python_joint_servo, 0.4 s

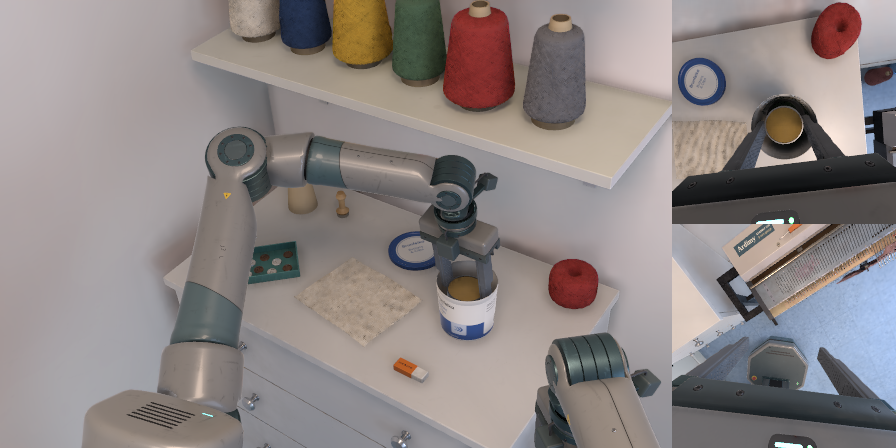R joints 117 14 -89 96 -64 95 -97, 522 15 169, 0 0 -100, 0 -100 0, 128. L joints -30 121 30 101 106 -77 66, 565 512 94, 13 10 -99, 64 -77 0, 69. Torso joints 482. Camera 200 -510 1113, 11 78 -62, 97 -22 -10
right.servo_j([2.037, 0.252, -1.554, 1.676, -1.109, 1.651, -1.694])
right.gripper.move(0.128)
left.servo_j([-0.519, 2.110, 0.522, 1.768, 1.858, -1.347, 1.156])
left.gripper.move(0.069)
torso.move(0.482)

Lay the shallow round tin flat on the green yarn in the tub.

left.servo_j([-0.518, 2.108, 0.521, 1.771, 1.858, -1.348, 1.157])
left.gripper.move(0.084)
